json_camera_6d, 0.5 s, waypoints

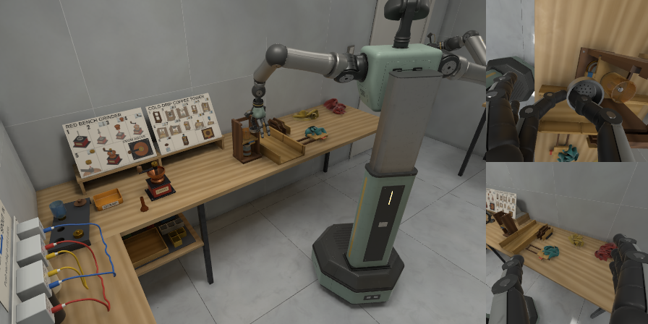R 1025 -659 1841, -81 8 58, 46 -52 72, 126, tips 0 -75 145, 23 74 147, 0 74 147, -23 74 147. L 81 -190 1743, -2 83 56, -60 -45 66, 0, tips 0 10 144, 23 -78 145, 0 -6 146, -23 -81 144. Base. Camera 997, -3 -85 -52
{"right": {"position": [1.025, -0.659, 1.841], "rotation": [-0.359, -0.849, -0.387, 0.464, -0.523, 0.715], "gripper": 0.126, "thumb": [0.000, -0.075, 0.145], "index": [0.023, 0.074, 0.147], "middle": [0.000, 0.074, 0.147], "ring": [-0.023, 0.074, 0.147]}, "left": {"position": [0.081, -0.190, 1.743], "rotation": [-0.800, 0.324, -0.505, -0.600, -0.454, 0.659], "gripper": 0.000, "thumb": [0.000, 0.010, 0.144], "index": [0.023, -0.078, 0.145], "middle": [0.000, -0.006, 0.146], "ring": [-0.023, -0.081, 0.144]}, "base": [0.000, 0.000, 0.000]}

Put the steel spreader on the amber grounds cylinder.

{"right": {"position": [1.024, -0.658, 1.841], "rotation": [-0.359, -0.849, -0.388, 0.463, -0.523, 0.715], "gripper": 0.126, "thumb": [0.000, -0.075, 0.145], "index": [0.023, 0.074, 0.147], "middle": [0.000, 0.074, 0.147], "ring": [-0.023, 0.074, 0.147]}, "left": {"position": [0.050, -0.212, 1.805], "rotation": [-0.835, 0.303, -0.459, -0.550, -0.478, 0.685], "gripper": 0.000, "thumb": [0.000, 0.000, 0.139], "index": [0.023, -0.078, 0.145], "middle": [0.000, 0.011, 0.138], "ring": [-0.023, -0.081, 0.144]}, "base": [0.000, 0.000, 0.000]}
